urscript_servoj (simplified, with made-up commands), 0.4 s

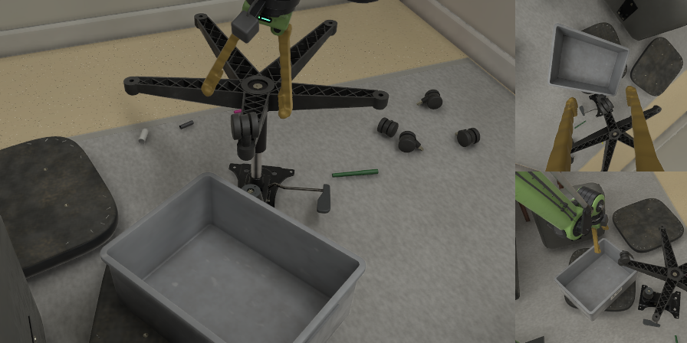R joints 55 50 152 0 77 73, 469 -619 514, 11 -18 -98, 78 -60 20, 96. Torso joints 33. Camera 763 1 981, -34 -67 -66, -90 44 1
servoj([0.9608, 0.8799, 2.6604, -0.0045, 1.3487, 1.2767])
rq_move(0)
set_torso([0.033])

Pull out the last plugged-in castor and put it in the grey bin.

servoj([0.8659, 1.0155, 2.7533, -0.4175, 1.2664, 1.1302])
